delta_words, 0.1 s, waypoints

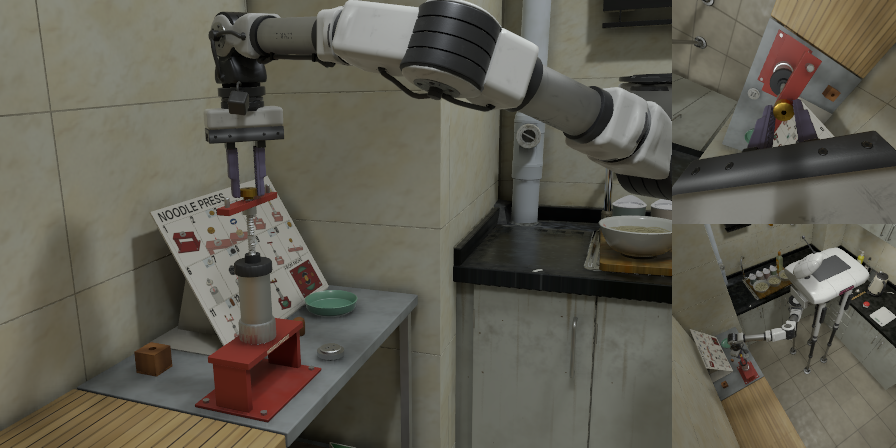R -140 169 980, -1 100 0, -95 0 -30, 26. Base. Camera 501, -1 23 97, 100 4 0

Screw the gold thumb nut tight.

R right 1 near 1 cw 21 close 8 B501500500
